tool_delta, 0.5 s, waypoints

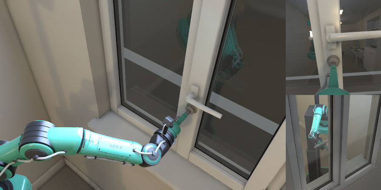R 193 711 657, 63 -1 77, 77 0 -63, 40. Camera 2130, 0 71 71, 100 -1 0

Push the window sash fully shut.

R505508440501505500500
